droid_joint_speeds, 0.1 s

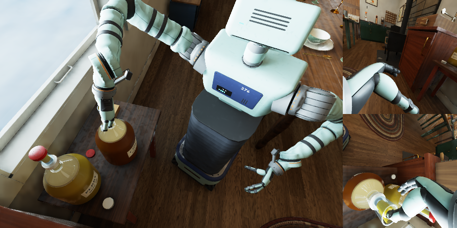R joints -36 134 62 103 126 -77 5, 526 -302 971, 5 -53 -85, 58 71 -40, 52, tips 12 7 104, 17 72 105, 3 72 105. L joints -40 43 -9 132 47 -2 48, 271 235 676, 34 -78 -53, -91 -42 3, 81, tips 13 10 103, 18 -89 104, 3 -89 105. Torso joints 130. Base. Camera 680 62 1485, -49 -31 -82, -59 80 5

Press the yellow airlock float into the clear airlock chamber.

[-0.01, 0.00, -0.01, 0.02, -0.03, 0.03, 0.01, 0.35, 0.000, 0.000, 0.000, 0.000, 0.000, 0.000, 0.000, 0.000, 0.000, 0.00, 0.00, 0.00, 0.00, 0.00, -0.01, 0.00, 0.00, 0.000, 0.000, 0.000, 0.000, 0.000, 0.000, 0.000, 0.000, 0.000, 0.000, 0.000, 0.000, 0.00]
